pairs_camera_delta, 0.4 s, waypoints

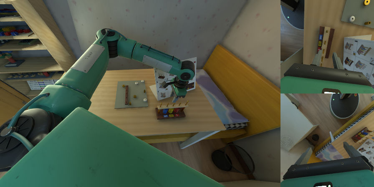R 517 105 164, 0 63 78, -89 -35 28, 110. L 206 28 587, 0 63 78, -8 -78 62, 37. Base. Head 27 51. Camera 658, 0 -63 -78

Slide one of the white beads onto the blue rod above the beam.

R: position x=-1 y=-1 z=+0 rotation rx=+0.0 ry=+0.1 rz=-0.1 | L: position x=-85 y=-34 z=+30 rotation rx=-0.3 ry=+1.5 rz=+1.6 | base forward=+0 left=+0 turn_left=+0.0 | head pan=-0.2 tilt=+0.0
